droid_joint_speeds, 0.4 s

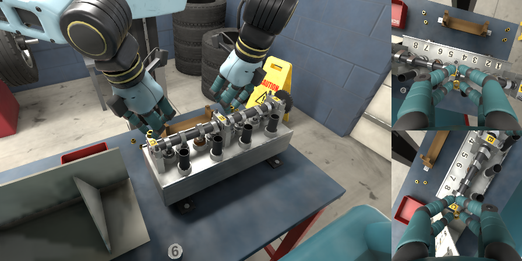R joints 93 41 -104 98 -73 70 -157, 456 -107 220, -14 26 -96, 87 49 0, 0, tips 19 -10 129, 19 6 128, -19 12 131, -19 -13 130. L joints 102 22 -118 84 -59 75 155, 452 74 218, -28 -7 -96, -24 97 0, 2, tips 19 10 130, 19 -9 129, -19 -13 131, -19 12 131. Torso joints 804. Base. Camera 800 -191 509, -66 35 -66, 47 89 0

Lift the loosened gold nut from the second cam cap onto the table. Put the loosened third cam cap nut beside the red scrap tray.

[-0.04, 0.57, -0.31, 0.86, -0.52, -0.34, 0.62, 1.00, 0.000, 0.023, -0.010, 0.000, -0.032, -0.016, 0.000, -0.032, -0.016, 0.000, 0.033, -0.015, 0.17, 0.64, -0.22, 0.80, -0.38, 0.04, -0.60, 1.00, 0.000, -0.024, -0.010, 0.000, 0.033, -0.016, 0.000, 0.033, -0.014, 0.000, -0.033, -0.017, -0.002, 0.000, 0.000, 0.000]
